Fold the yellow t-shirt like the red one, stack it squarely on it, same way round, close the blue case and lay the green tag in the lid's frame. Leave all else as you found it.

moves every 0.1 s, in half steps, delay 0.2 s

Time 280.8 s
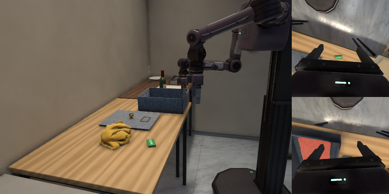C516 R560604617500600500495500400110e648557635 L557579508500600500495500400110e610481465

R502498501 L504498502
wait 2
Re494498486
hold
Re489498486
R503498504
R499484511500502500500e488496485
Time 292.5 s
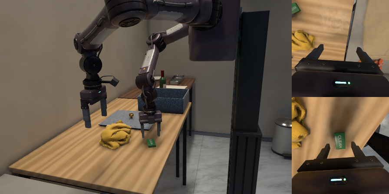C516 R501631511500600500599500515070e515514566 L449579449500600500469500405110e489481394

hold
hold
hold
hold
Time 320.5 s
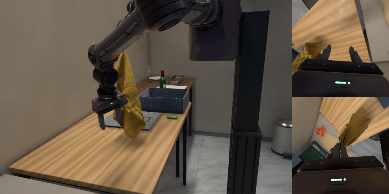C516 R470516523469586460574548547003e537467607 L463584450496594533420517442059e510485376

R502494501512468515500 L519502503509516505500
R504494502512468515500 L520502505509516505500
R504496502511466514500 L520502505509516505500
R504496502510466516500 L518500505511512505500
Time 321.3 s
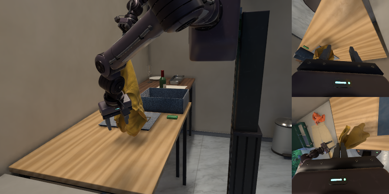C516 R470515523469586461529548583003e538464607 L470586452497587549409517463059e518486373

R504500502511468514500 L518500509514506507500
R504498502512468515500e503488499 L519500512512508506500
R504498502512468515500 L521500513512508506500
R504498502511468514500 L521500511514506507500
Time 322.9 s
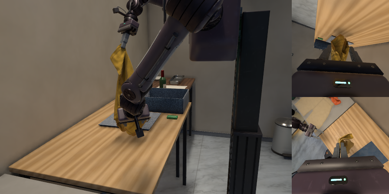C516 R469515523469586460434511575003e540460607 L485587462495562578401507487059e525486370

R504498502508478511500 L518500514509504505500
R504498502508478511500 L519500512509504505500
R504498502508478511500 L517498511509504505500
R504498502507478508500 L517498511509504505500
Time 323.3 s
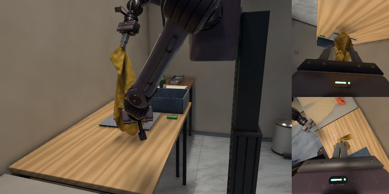C516 R470515523469586461422500562003e540459607 L488587464495556583400505491059e523487371

R504498502507480508500 L517498511509504505500
R504500502506482510500 L514498512508504506500
R504500502506482510500 L514498512506504505500
R504498502507484508500e500490496 L515500510507504504500
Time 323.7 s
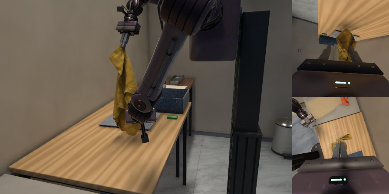C516 R470515523469586460413491549003e540459607 L491587467496550587400501495059e521488371

R504498502504490504500
L504498502
hold
hold
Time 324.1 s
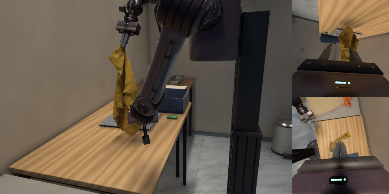C516 R470515523469587461410487542003e541457607 L493587468497547588400500496059e520488372

R504498502
hold
L504498502
hold
L504498502
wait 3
L497504505506504496485
L493510510513508493500
L490512515515510492500
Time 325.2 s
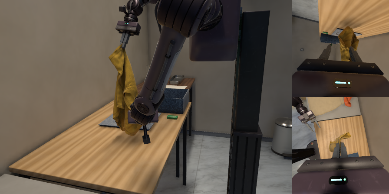C516 R470515523469587461410487542003e541457607 L493587468497546589400500497059e519489372

L491512518516512490500e458532526
L488514523518512491500e461540528
L491516527519512489500
L489514530520512488500
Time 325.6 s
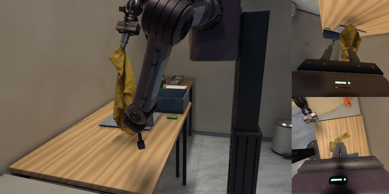C516 R469515523469587461410487542003e541457607 L490590471508535593400508506044e509496378

L489514535522514487500
L489516539522514487500
L488514541522514487500
L488512541522514488500
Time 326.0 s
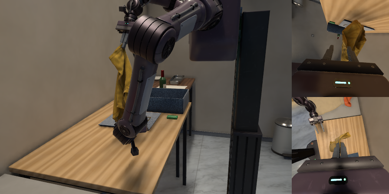C516 R470515523469587461410487542003e541457607 L487594478520518596403515518044e501509388

L490514542521512490500
L493512546519510489500
L495510549516510490500
L494510551513510491500
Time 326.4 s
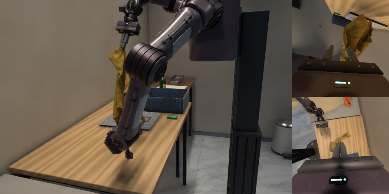C516 R469515523469587461410487542003e541457607 L484597487531500595407520530044e501525400

L494510551513508493500
L496506547513506493500
L500504540510506494500
L501502525506504496500
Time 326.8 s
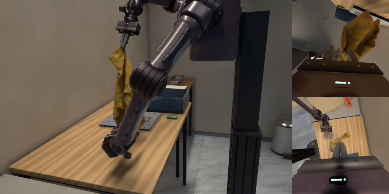C516 R470515523469587461410487542003e541457607 L482599498537487592411522539044e502536413

hold
hold
hold
hold
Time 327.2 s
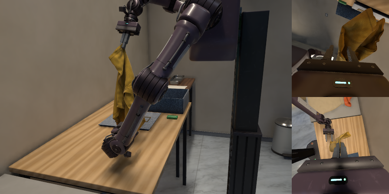C516 R470515523469586461410487542003e541457607 L482600502539482590412523542044e503539418

hold
hold
hold
hold
hold
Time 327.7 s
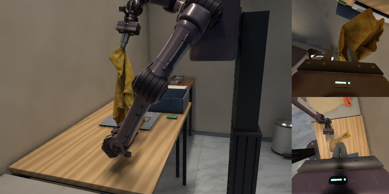C516 R470515523469586461410487542003e541457607 L482600502539483590412523542044e503539418

L506496510
L510496521
L511494526
L512492529
L514492534499500502500
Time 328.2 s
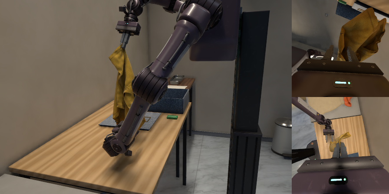C516 R470515523469587461410487542003e541457607 L483600506539483590412523542044e502539418

L516494535
L516492535
L514492534
L515492532
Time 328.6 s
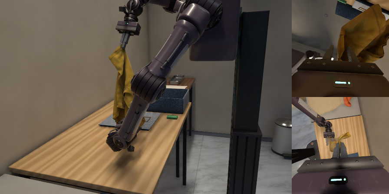C516 R470515523469587461410487542003e541457607 L486598514539483590412522542044e501538420

L513494531
L513494527
L512494522
L505496512
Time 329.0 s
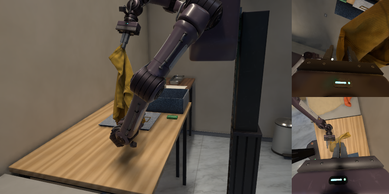C516 R470515523469586461410487542003e541457607 L488597520539483590412522542044e500538422

L503498504
hold
hold
hold
hold
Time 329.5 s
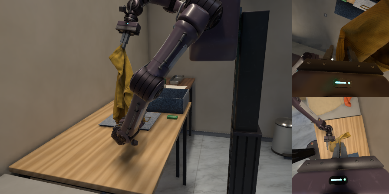C516 R470515523469586461410487542003e541457607 L489597522539483590412522542044e500538423

hold
L502498496
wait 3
L502498501500498500460
L502498501500498500460
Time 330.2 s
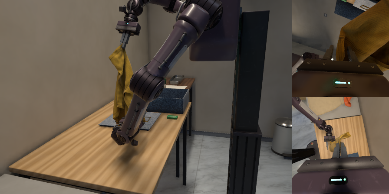C516 R470515523469586461410487542003e541457607 L489597522539483590412522542044e500538422

L503500499500500500460
hold
R503498499 L503498499500500500467
hold
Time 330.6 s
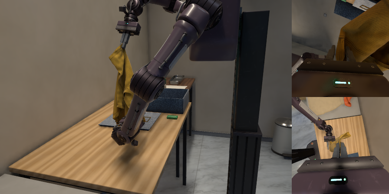C516 R470515523469586461410487542003e541457607 L489597522539483591412523542019e500539422

hold
hold
hold
hold
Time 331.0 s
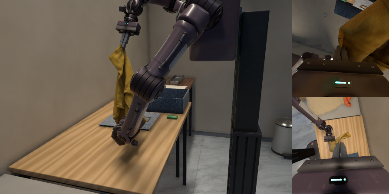C516 R470515523469586461410487542003e541457607 L489597522538483591412523542002e500538422

hold
hold
hold
hold
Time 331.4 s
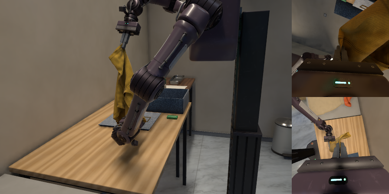C516 R470515523469586461410487542003e541457607 L489597522538483591412523542002e500538422

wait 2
R506500505 L498494486494500504500
R512502511497500501500 L495490470487502507500
R513504513 L492486462485502508500
R513506513497498501500 L493484461485500508500
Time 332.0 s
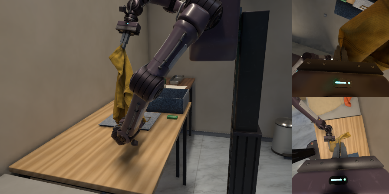C516 R470515524469586460410487542003e542458608 L488596520539487591412523541002e497534418

R515506514496498500500 L489484459484500510500
R516506517495500502500 L489482459484502510500e470442471
R515508519495500502500 L489478459482502509500
R517508520 L489478459481502511500
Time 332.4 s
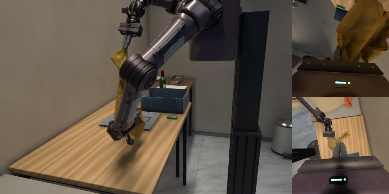C516 R473517527469585458410488542003e547461612 L486593511540501592410521539002e492522409

R517508520497500501500 L489476459480502512500
R518510518496500500500 L489474459478502512500
R517510520495498502500 L490470461478502512500
R518512522495498502500 L491468464478502512500e506442467
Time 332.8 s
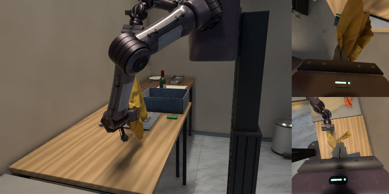C516 R476519531468583455410488543003e552464616 L483588502540518590409520536002e488506401

R518512522495500502500 L493468470478502512500e514448464
R518512522495500502500 L493464474478502512500e516454468
R520514523493500501500 L494458477478502512500e517458471
R520514526491500500500 L493454478478502512500e522464471
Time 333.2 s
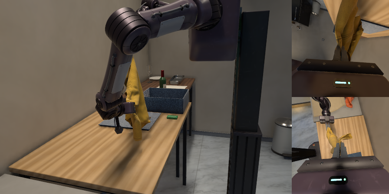C516 R479522536467581451410489542003e559468619 L481582494538536585408518534002e491494393

R520514531492498503500 L493452478476502512500
R520514531492498503500 L492446480476502512500
R520516531490498502500 L491442482478502512500
R520516531492500503500 L490440484478502512500
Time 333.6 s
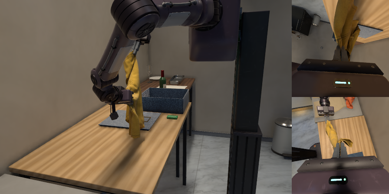C516 R483525542467578446410491542003e569474622 L479572489535553577406515532002e497485386

R521516529492500503500 L490438484478502512500
R520518526493498501500 L492438485477502511500
R518520522491498500500 L493440487477502511500
R514520521490500502500 L491440491478502512500
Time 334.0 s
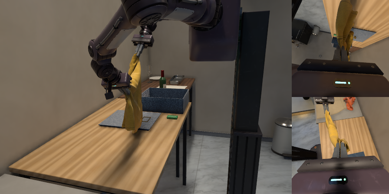C516 R487529548466573441410492543003e579478624 L476558485530568567406511531002e501480383

R512522515492500503500 L493442492478502512500
R512524508492498503500 L497446492478502512500e488464514
R511524501490498502500 L498450495478500512500
R508524497490500502500 L499454497481500511500
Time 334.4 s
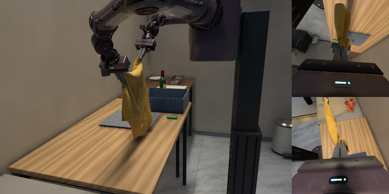C516 R489534552466569436410494543003e585481624 L474546483524581554405508530002e500473384

R506528496490500502500 L502456501484502510500
R506530496490500502500 L503458504485502508500
R506532496492500503500 L504460506485502508500
R506532496492500503500 L505462507485500508500e486454533
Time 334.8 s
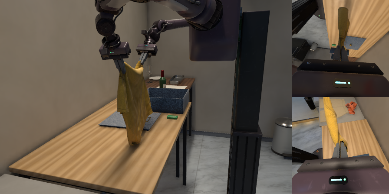C516 R490540552465563431410496542003e587483624 L474536482518589541405505530002e497467388

R506532496492498503500 L506462510485500508500e487450534
R507532495490498502500 L505464512487502507500
R505532494490500502500 L505468512487502507500
R503532495493500501500 L505472512487500507500
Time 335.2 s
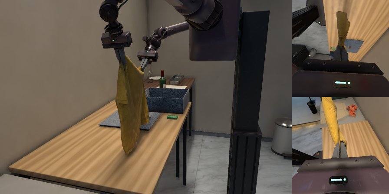C516 R491548551465558427409498542003e587485624 L474528485512594531405503530002e495457394

R503532495495500502500 L507472513487500507500
R504530493495498502500 L507474513490500506500e495460536
R505528494493500501500 L507476513490500506500e503456535
R504526496493500501500e484504501 L506478510491500504500e503462535
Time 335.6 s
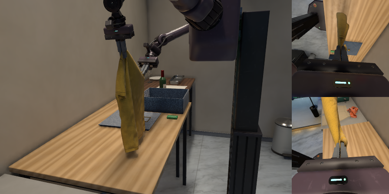C516 R491555550464553423409499542003e585487624 L475522488508597521405501531002e493450402

R504516497 L506486505
L503494499499500502500
hold
hold
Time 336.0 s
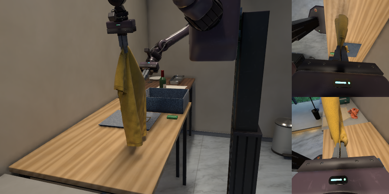C516 R492560550464550421409500542003e583487624 L476518490505599516405500531002e493445406

R502498496
hold
R502498496
R500498496
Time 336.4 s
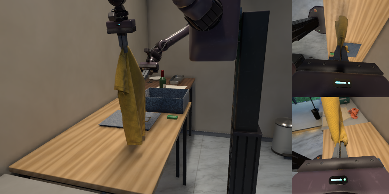C516 R492560549464550421409500542003e583487624 L476518489505599516405500531002e494445406

hold
hold
hold
hold
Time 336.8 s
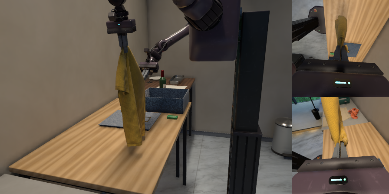C516 R491560549464550421409500542003e583487624 L476518490505599516405500531002e494445406

hold
R503498499500500500540
R501498498500500500540
R502500496500500500540
R502500496500500500540
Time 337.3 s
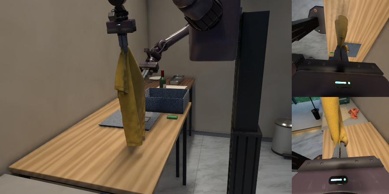C516 R492560549464550421409500542003e583487624 L476518490505599516405500531002e494445406

R503498499500500500534
hold
hold
hold
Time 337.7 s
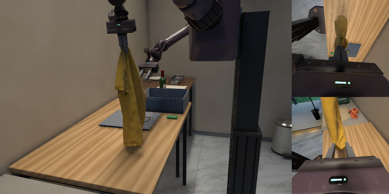C516 R492560549464550421409501542043e583487624 L476518490505599516405500531002e494445406

hold
hold
hold
hold
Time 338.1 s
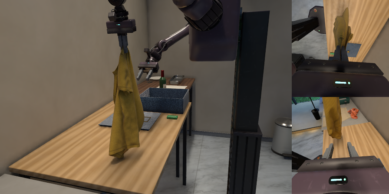C516 R492560549464550421409501542046e583487624 L476518490505599516405500531002e494445406

R506504505496500504500
R511508514490498506500
R516512522485498508500
R519514525482500509500
